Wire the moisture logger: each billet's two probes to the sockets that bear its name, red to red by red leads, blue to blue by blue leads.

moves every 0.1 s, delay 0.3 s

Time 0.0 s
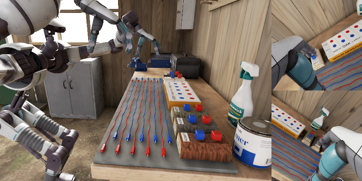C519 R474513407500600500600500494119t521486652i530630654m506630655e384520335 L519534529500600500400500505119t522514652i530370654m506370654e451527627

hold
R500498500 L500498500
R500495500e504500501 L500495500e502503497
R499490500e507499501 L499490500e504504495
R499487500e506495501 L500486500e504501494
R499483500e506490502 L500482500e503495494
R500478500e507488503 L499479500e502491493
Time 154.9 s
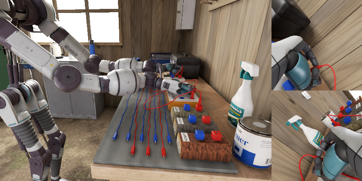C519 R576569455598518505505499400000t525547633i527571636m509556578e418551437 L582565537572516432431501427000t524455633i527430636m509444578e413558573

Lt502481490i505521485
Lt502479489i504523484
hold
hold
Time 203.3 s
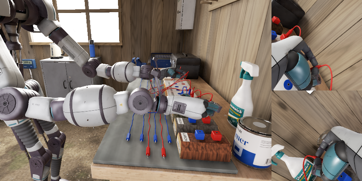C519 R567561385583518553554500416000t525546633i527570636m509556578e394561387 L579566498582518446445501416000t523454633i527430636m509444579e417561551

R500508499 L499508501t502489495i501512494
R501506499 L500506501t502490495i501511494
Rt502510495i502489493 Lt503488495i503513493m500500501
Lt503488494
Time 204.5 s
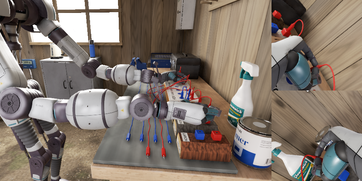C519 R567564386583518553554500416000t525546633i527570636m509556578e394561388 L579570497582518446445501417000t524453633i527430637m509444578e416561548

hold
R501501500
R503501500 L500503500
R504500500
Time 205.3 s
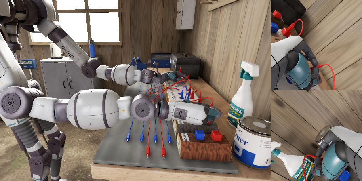C519 R568565386583517553554500416000t525546633i527570636m509556578e395560388 L579570497582518446445501417000t524453633i528430637m509444578e416562549

R500502501t501512494i502486491 L495503500
R498502501t501515493i500484489m500500501 L496501500t503479487i504522485
R497502501t502517491i502482488 L496502501
R496502500t502519490i500481486 L496502502t504477487i504524484
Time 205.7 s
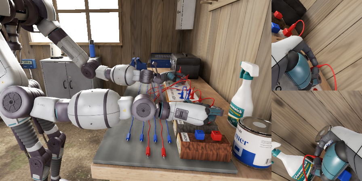C519 R568565386583517553554500416000t526546633i529570636m509556577e396560389 L577570497582517446445501416000t524453633i528429637m509444578e414563549

R495503500t504521488i505479485m500500501
R495503500 L498503501
R494504500
R495503499e494502496
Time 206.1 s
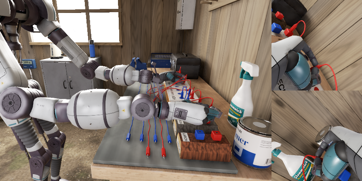C519 R567564386583517553554500416000t525547633i527570636m509556578e394561388 L576570497582517446445501417000t523452633i528429637m509444578e413564550

hold
hold
R498503500
Rt503519490i505478483
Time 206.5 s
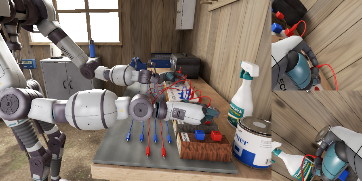C519 R566564386583517553554500416000t525547633i527571637m509556578e393561387 L576571497582517446445501417000t523452634i528429638m509444578e413564550

hold
hold
hold
hold
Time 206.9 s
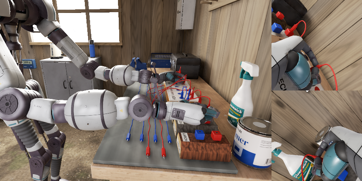C519 R566564386583517553554500416000t525547633i527571637m509556578e393561387 L576571497582517446445501417000t523452634i528429638m509444578e413564550

hold
R498503498 L498501503501499503500
R496503497499500501500 L497501504503499505500
R495503496499500502500 L497501505504500506500
R495504495 L497502506504500506500
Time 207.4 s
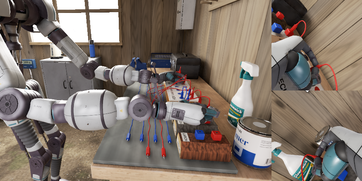C519 R565564386583517553554500416000t525547633i528571637m509556578e393562387 L576570497582520446445500416000t523452634i528429638m509444578e413564550

R495504495499500502500 L496502506504500506500e504494515
R495505495 L496503506504500506500
R495504496499501502500 L497503506504500505500
R496504496 L497504506503500504500t505476485i504524482
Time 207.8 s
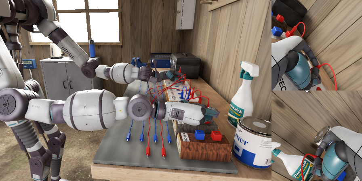C519 R565565385582519553554500416000t525546633i528571637m509556578e392561385 L575571498581527447445500416000t523453634i528429638m509444578e415562554

Ri505477482 L497504506502500503500
hold
hold
hold
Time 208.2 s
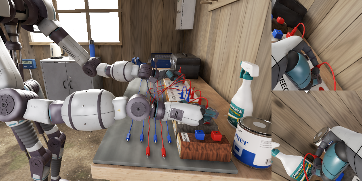C519 R564565384583519553554500416000t525546634i527571636m509556578e391561385 L574572500579533448445500416000t525454635i528429638m509444578e416561557

hold
L498500502
hold
hold
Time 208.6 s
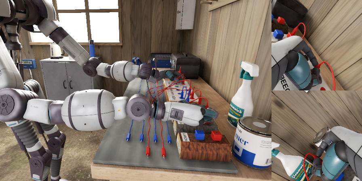C519 R564565384583519553554500416000t525546634i527570636m509556578e391561385 L574572500579533448445500416000t525454635i527429638m509444578e416561557

R497506498 L498501502
R498508498 L497503501
R498509498 L497505501
R499508498 L498506501
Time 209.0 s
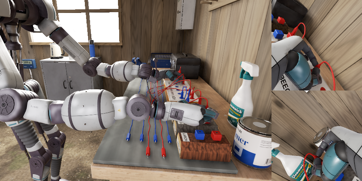C519 R564565384583519553554500416000t525546634i527570636m509556578e391561385 L574572500579533448445500416000t525454635i527429638m509444578e416561557

R499510499 L498508502
R499511500 L499509502
R499511500 L499510502t503476483
R499512500 L500510501
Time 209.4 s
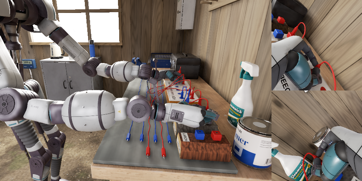C519 R564566383583519553554500416000t527545634i527570636m509556578e392561386 L574572499579533448445500416000t525454635i527429638m509444578e416561556

R499512500 L500509501
R499512500 L500510501
R499512500t499523485i504479486
hold
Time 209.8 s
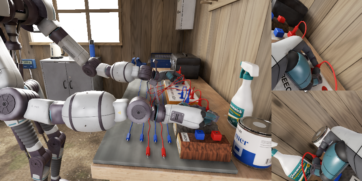C519 R564567383583519553554499416000t529545634i527570636m509556578e392561386 L575574499579533448445501416000t526454635i527429638m509444578e416561555

hold
hold
R502508500 L501506501
R503508500 L501502501
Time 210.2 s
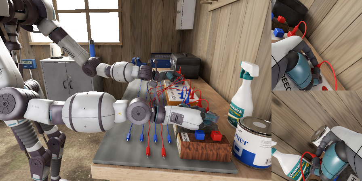C519 R564568383583520553554500416000t530546634i529571636m509556578e392561386 L575574499579533449445501416000t526454635i528429638m509444578e416561555

R503508499
R502508498 L501502501
R500509498
R499509498
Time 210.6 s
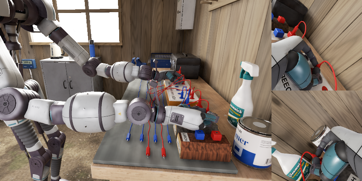C519 R565569383583520553554500416000t529546634i529570636m509556578e392561386 L575574499579534449445501416000t526454635i527429638m509444578e416561555

R499509500
R500509501
hold
R501509499
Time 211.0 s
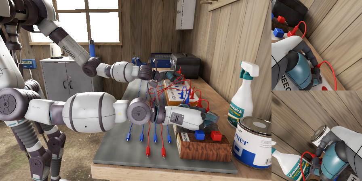C519 R565569383583520552554500416000t529546634i529570636m509556578e392562386 L575574499579534449445500416000t526454635i527429638m509444578e416561555

hold
hold
hold
hold
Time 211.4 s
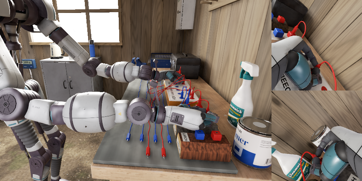C519 R565569383583520552554500416000t529546634i529570636m509556578e392561386 L575573499579533448445500416000t525454635i527430638m509444578e416561555

hold
R500508500t499521486i503481487 L501503501t503477485i505522484
R499506501500499501500t498515491i501486492 Lt502484491i503516490
Rt500505497i501495497 Lt500494497i501506497
Rt501500500i501500500 L500503500t500501500i501500500
Rt501499500 Li500499500
